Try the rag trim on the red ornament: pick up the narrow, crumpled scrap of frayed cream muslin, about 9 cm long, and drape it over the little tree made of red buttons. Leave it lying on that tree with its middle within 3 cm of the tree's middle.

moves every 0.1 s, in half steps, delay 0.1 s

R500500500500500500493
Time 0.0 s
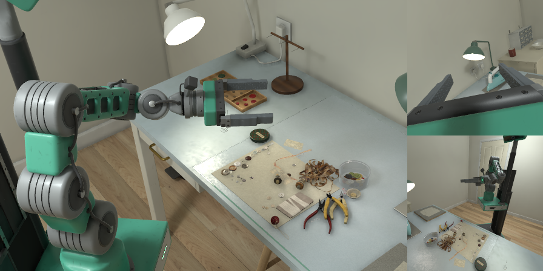C537 R525683518600507503502513401110e419637457

R501512507498498504500
R503532517496494507482
R506558532493490514500
R508578542492486521479
R508592551490484524500
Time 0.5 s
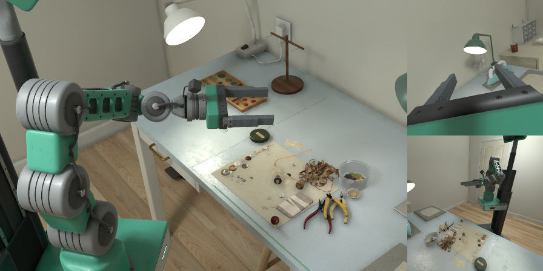C537 R525691522599513507505510401088e420637458

R509600554489482526482
R508606558489480526500
R508608558488478528482
R507606557488480528500
R507604557488480528482
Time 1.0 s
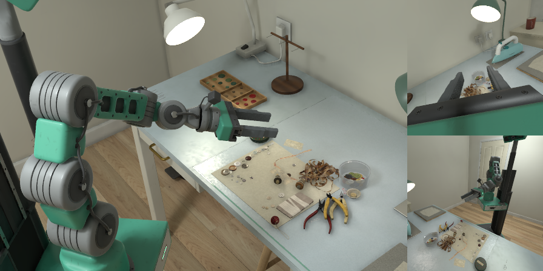C537 R528716536592535519519503402053e424638466

R506606559488480528500
R507606557488478528482
R508604556491480527500
R508604556491480527494
R509604554488480528500
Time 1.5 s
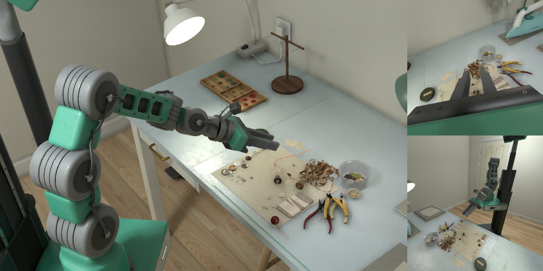C537 R529742550578557528534499406024e432642478

R512604551488478528500
R515598546489480526500
R517586538491482522500
R515568528494486517500
R513552518495490513500
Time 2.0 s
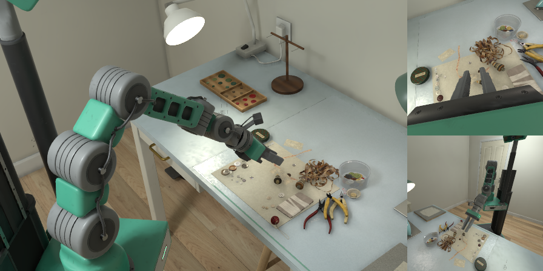C537 R532766561559574532549499413024e445651489

R511532510498494508500
hold
hold
hold
hold
R504512505
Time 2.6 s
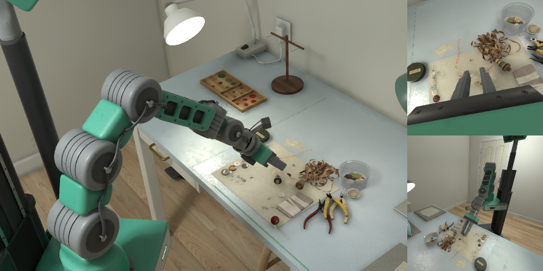C537 R534772563554577533552500414024e450656492

R510524507
R510534507
R508532506500500500476
R504524502
R502512501
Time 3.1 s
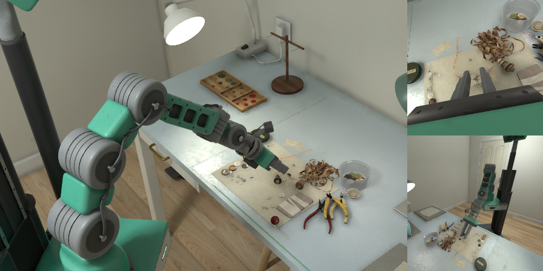C537 R536777564554577533552500414024e453659494

hold
hold
hold
hold
R500500500
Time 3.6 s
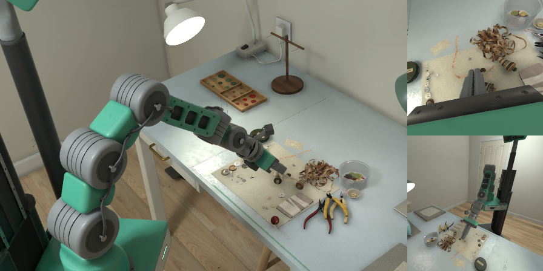C537 R536779564554577533552500414002e453660495

hold
hold
R500480500500502500500
R500456500499504502500
R499428497499508502500
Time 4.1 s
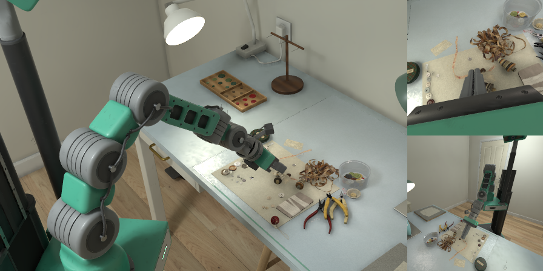C537 R536777564555577533551500414002e453660495

R499416488499510502500
R495422461499510502500
R491440430498510504500
R487466406498512504500
R485484393498512504500
